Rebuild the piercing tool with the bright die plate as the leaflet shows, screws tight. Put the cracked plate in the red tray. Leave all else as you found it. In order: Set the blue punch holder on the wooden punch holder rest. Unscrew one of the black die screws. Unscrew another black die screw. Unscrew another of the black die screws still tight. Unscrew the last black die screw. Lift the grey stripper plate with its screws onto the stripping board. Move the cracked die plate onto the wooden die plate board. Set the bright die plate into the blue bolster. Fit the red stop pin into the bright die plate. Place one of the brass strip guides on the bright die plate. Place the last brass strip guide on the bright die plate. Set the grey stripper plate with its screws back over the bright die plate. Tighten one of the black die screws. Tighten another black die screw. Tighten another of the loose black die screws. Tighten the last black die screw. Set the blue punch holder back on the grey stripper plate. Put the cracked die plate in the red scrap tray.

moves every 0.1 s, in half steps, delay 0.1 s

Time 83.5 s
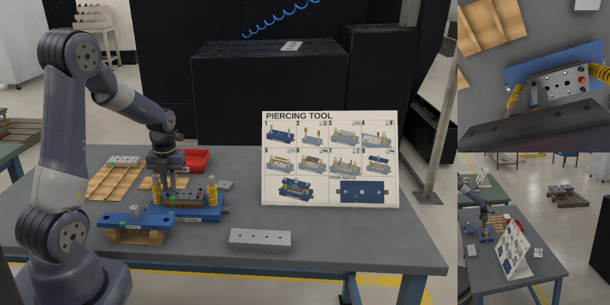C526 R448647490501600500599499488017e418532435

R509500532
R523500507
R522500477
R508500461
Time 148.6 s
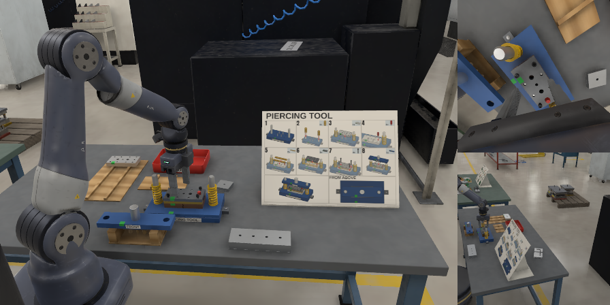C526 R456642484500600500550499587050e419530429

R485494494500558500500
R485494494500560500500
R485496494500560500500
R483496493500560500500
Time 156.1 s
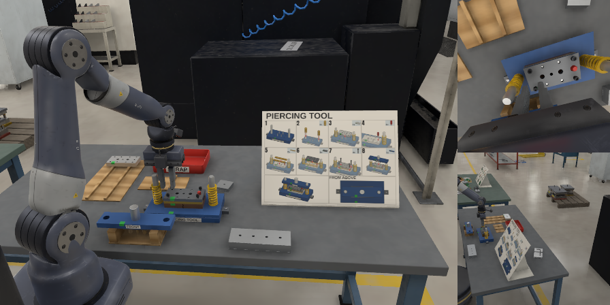C526 R448640485500600501599500488020e415529428

R506524541
R504532529
R502528510
R500516500
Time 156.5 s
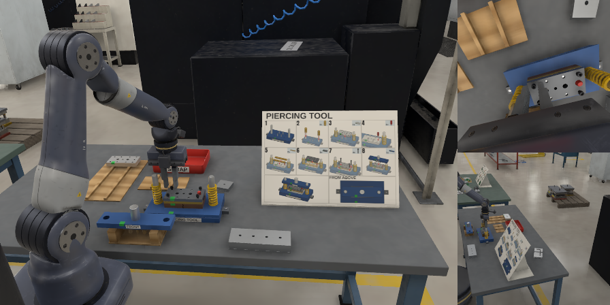C526 R449645492500600500599500488020e418532435

hold
hold
R500500498500500500494
hold
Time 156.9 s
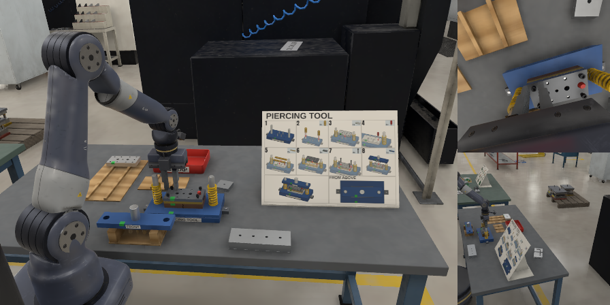C526 R449647492500600500599500488016e419533436

hold
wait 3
R490498511
R485498520
R504500515
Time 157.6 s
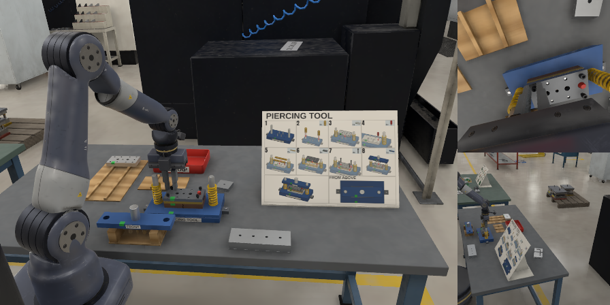C526 R448647493500600500599500489017e419533437

R522500501
R521500479
R508500461
R489498466
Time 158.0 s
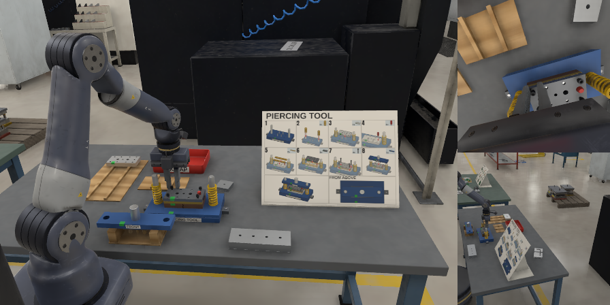C526 R450647492499600500599501488017e419533436

R475498490
R477500521
R492500539
R513500538
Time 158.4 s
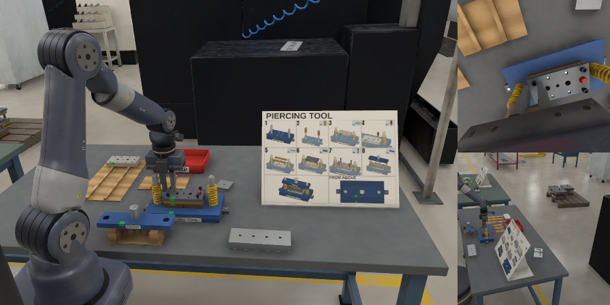C526 R447647489500600498599500488018e418533436

R526500526
R520502485
R508500463
R489498468
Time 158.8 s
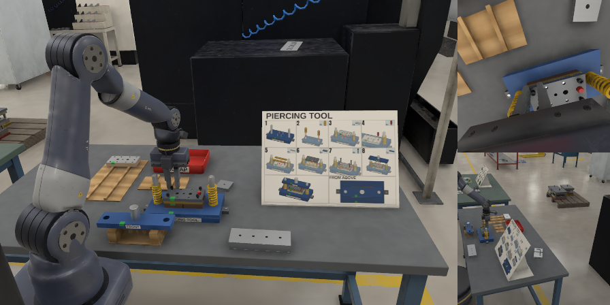C526 R450647492499600500599501488017e419533436

R475498490
R477500519
R490500537
R509500532
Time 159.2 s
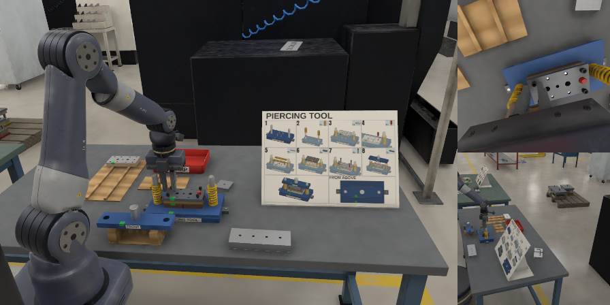C526 R448647491501600499599499488018e418533436

R524500514
R521500479
R506500458
R489498466
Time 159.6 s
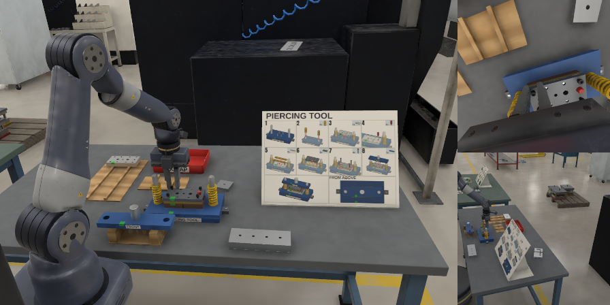C526 R450647493499600500599501488017e420533437

R475498490
R479498519
R490500537
R511500538
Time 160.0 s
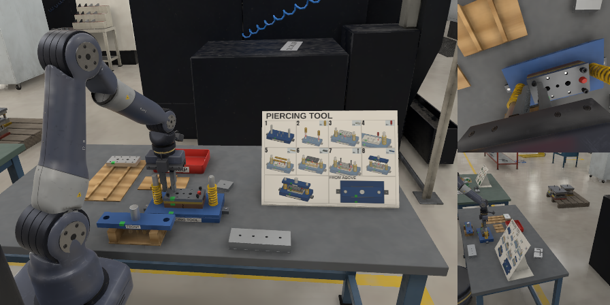C526 R448647490500600499599500488017e418533436

R526502518
R523500483
R508500461
R489498466
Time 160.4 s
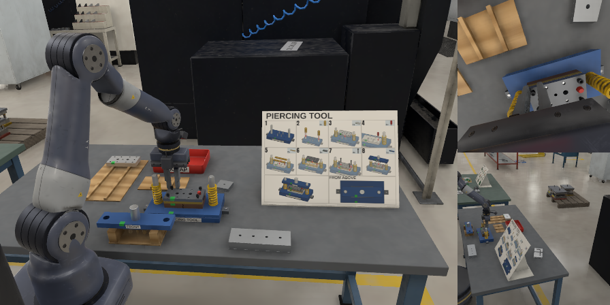C526 R450647492499600500599501488017e419533436

R474498486
R477498519
R490500539500500500504
R501500535
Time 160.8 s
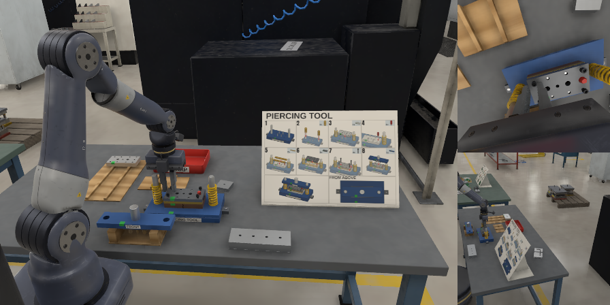C526 R448647491500600499599500488018e418533436

R510500518
R512500502
hold
hold
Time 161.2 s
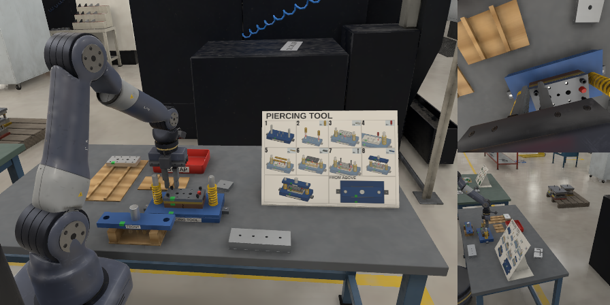C526 R449647494500600500599500488020e419533438

hold
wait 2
R500476500
R502454498
R513442496
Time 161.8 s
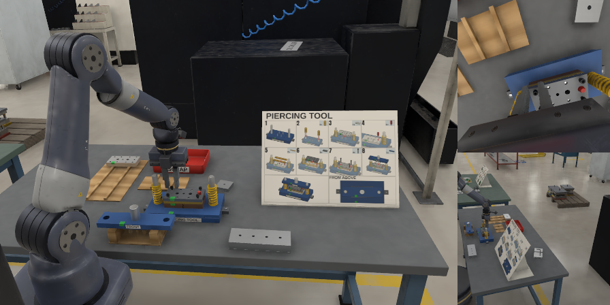C526 R449643494500600500599500488020e418532435

R527446494
R554466488
R578488481
R584506478
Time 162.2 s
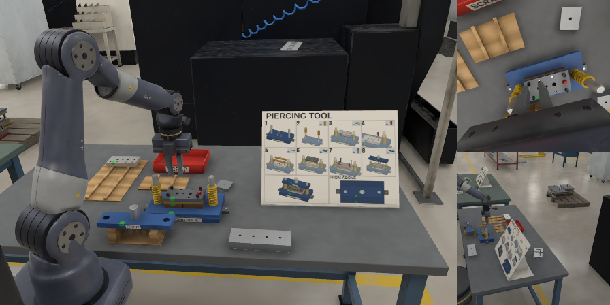C526 R458634492500600501599500488020e421532432

R576516481
R550536489
R523552493
R507550497
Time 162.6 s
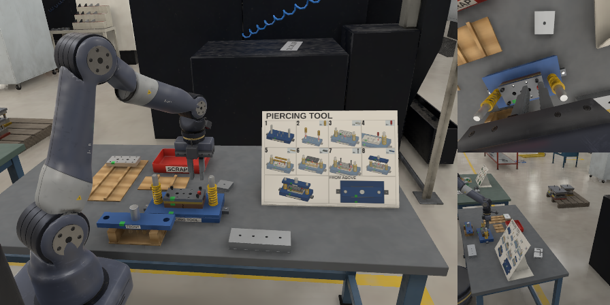C526 R471640489499600500599501488020e428535436

R500536498
R498520498
hold
hold
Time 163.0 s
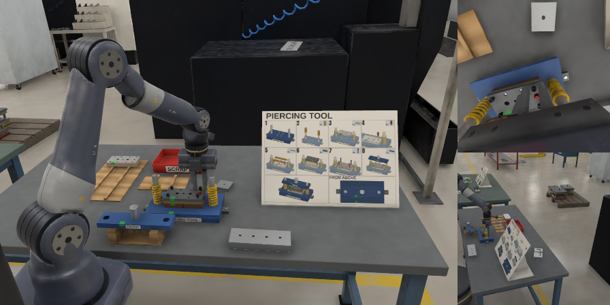C526 R472647489500600500599500488020e430536438

R500498500500500500494
R500498500
hold
hold
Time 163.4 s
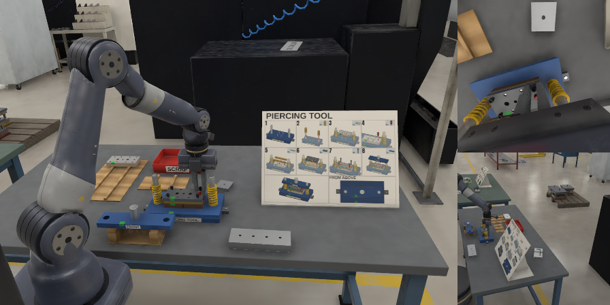C526 R472647489500600500599500488014e430536438

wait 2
R490498511
R485500520
R504500515
R522500501
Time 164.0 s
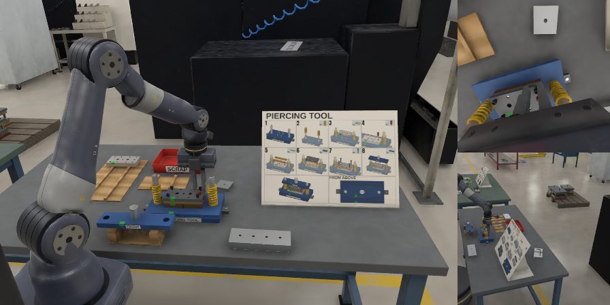C526 R471647491500600500599500488014e430537439

R521500479
R508500461
R489498468
R473498488
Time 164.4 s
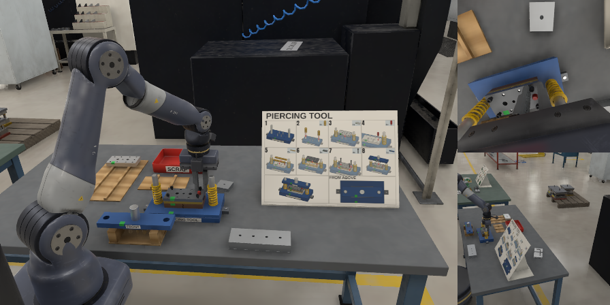C526 R472647487499600501599501488014e430536436

R477500519
R490500537
R510500530
R525500510
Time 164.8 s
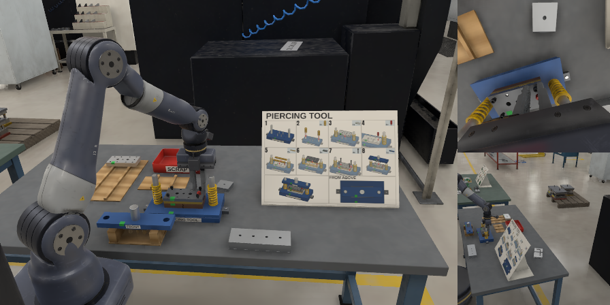C526 R471647491500600500599500488015e430537439

R521500481
R508500463
R489498466
R473498488
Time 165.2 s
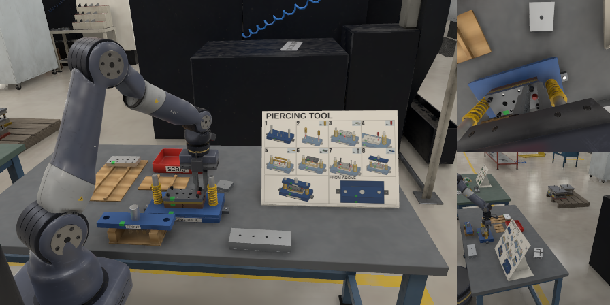C526 R472647487499600501599501488014e430536437

R477500519
R490500537
R508500529
R524500514
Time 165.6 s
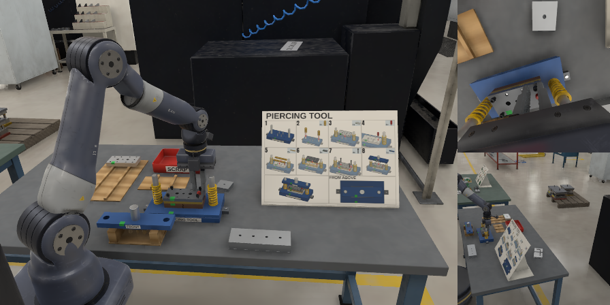C526 R471647491500600500599500488015e430537439

R523500481
R508498461
R489498466
R475498490
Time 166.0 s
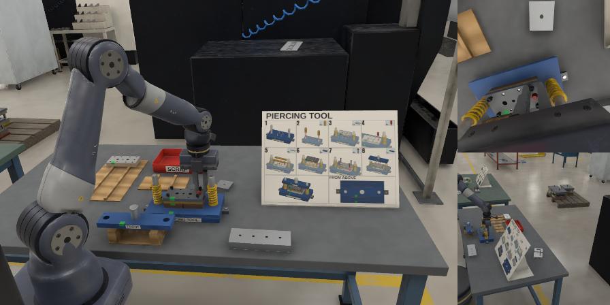C526 R472647487499600501599501488014e430536436

R477500519
R490500537
R509500532
R523500507
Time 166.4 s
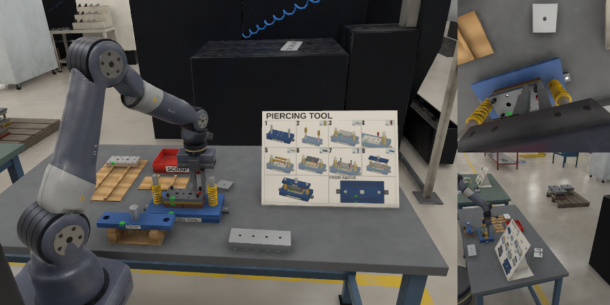C526 R472647491500600500599500488014e430537439

R521500479
R508498461
R489498466
R475498490
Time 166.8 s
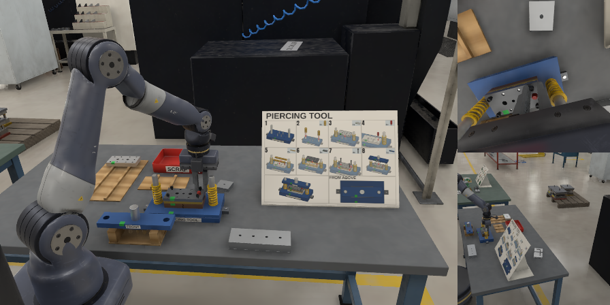C526 R472647487499600501599501488014e430536436

R477500519
R489500537500500500504
R499500532
R512500516
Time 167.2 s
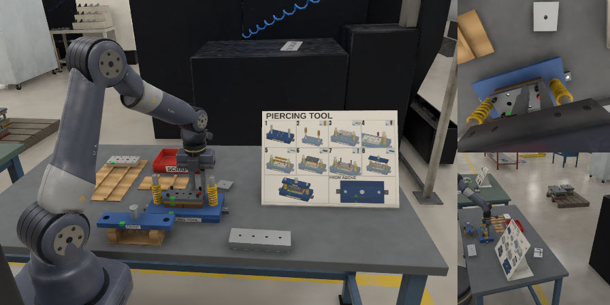C526 R471647491500600500599500488021e429537439

R512500504
hold
hold
hold
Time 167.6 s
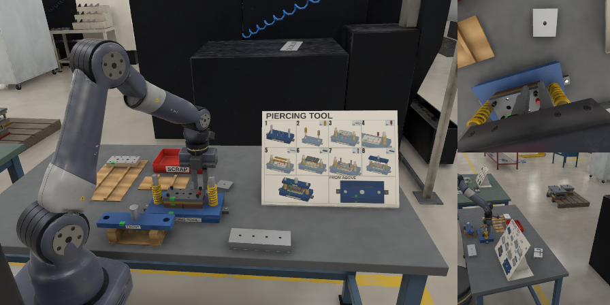C526 R472647492500600500599500488020e430537439

R500476500
R499456496
R498462475
R495486455
R493506440
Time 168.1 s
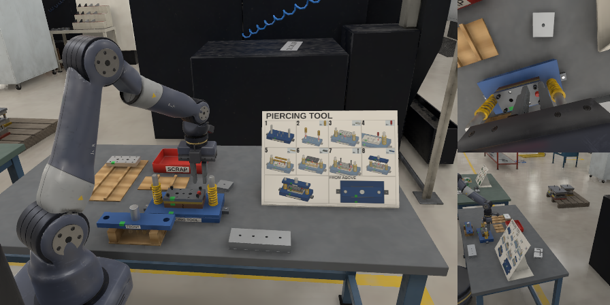C526 R472641490500600500599500488020e428535436

R493518438
R496528459
R499530482
R499520496
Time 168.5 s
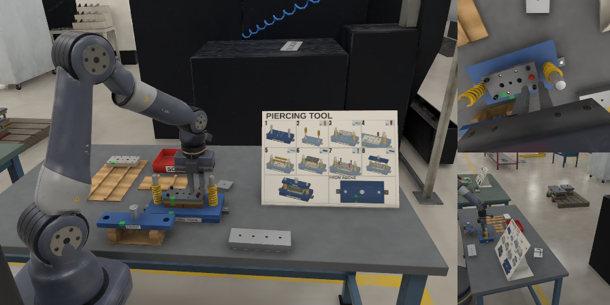C526 R470645478500600501599500488020e427533431

hold
hold
R500500500500500500494
hold
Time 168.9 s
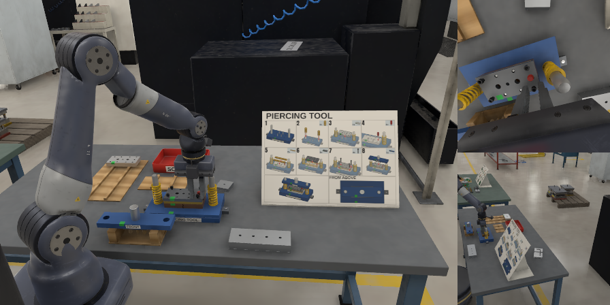C526 R470647478500600500599500488020e427533431

hold
R500498498
hold
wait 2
R490500511
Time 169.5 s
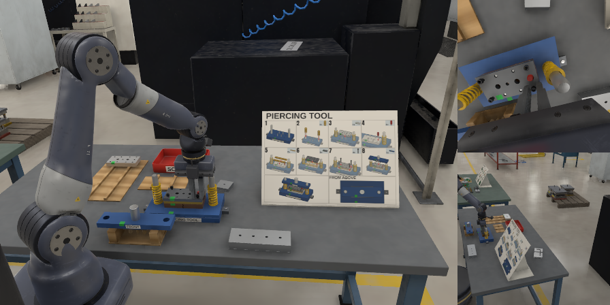C526 R470647478500600500599500488014e427533431

R485500520
R504500515
R522500503
R521500479
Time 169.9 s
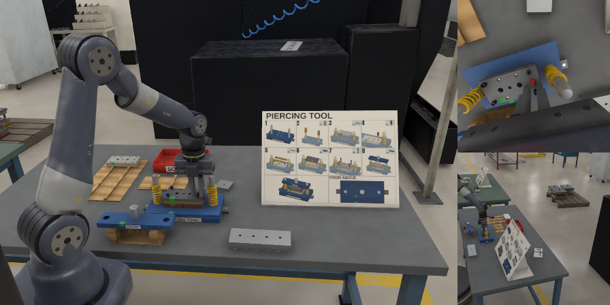C526 R471647480500600500599500488016e428534433

R508498461
R489498466
R476498486
R477498519
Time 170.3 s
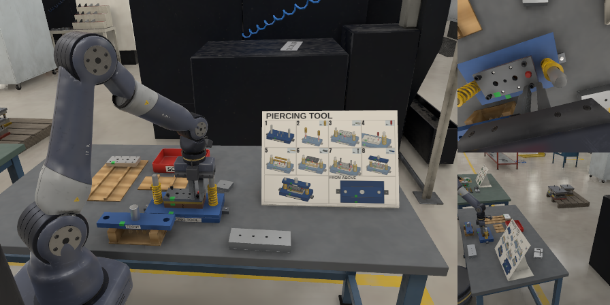C526 R469647476500600501599500488016e426532430

R490500537
R511500534
R525500510
R521500479
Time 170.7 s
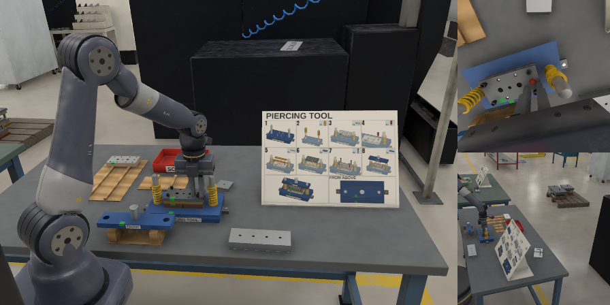C526 R471647480500600500599500488016e428534433

R508498461
R489498466
R475498488
R477500517
